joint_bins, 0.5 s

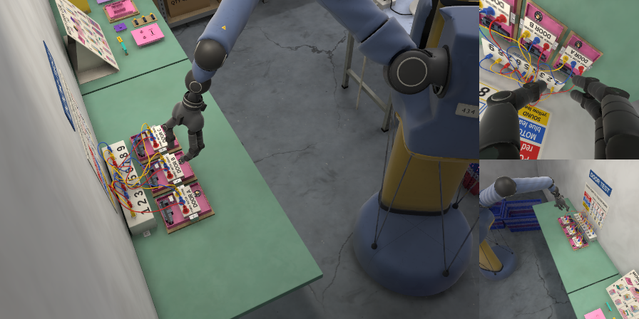R joints 38 136 -61 114 -47 7 28, 299 -942 249, 24 -33 -91, 51 84 -17, 45, tips 0 -35 177, 15 33 178, -15 33 178. Torso joints 608. Base. Camera 1211 -521 1375, -61 -15 -78, -14 99 -8

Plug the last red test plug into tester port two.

158 141 125 162 108 118 135 74 128 128 128 128 128 128 128 128 128 128 128 128 128
